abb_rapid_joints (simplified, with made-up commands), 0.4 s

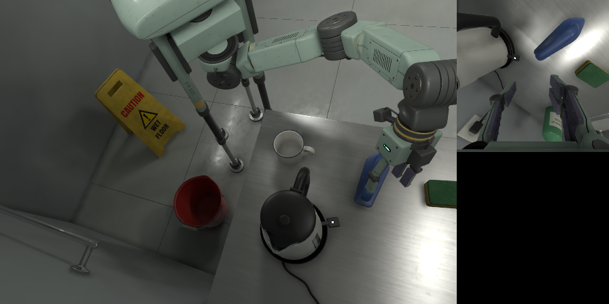R joints -57 108 62 68 71 104 163, 790 138 208, 22 -26 -94, 12 96 -24, 62. Torso joints 604. Camera 877 -108 876, -44 -2 -90, 44 87 -24
MoveAbsJ [-56.6,108.5,62.0,67.6,70.9,104.5,162.7], v10, fine, tool0;
g_MoveTo 62.3;
Set_torso [604.3];

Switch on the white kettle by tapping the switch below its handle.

MoveAbsJ [-56.6,109.1,61.8,66.0,70.8,105.3,163.9], v30, fine, tool0;
g_MoveTo 120.0;
